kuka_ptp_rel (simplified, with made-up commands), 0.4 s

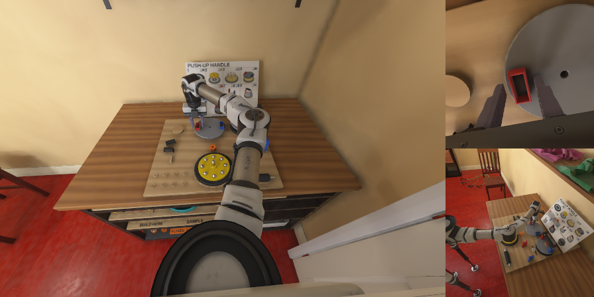R joints 25 94 -92 65 -86 89 -140, 879 84 57, 0 0 -100, 0 -100 0, 40. Torso joints 601. Base. Head -4 49. Camera 248 -6 570, 66 -5 -75, -7 -100 0

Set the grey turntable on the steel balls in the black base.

PTP_REL {A1 0.04, A2 -0.37, A3 -0.25, A4 0.03, A5 -0.21, A6 -0.32, A7 -0.01}
GRIP(0.5)
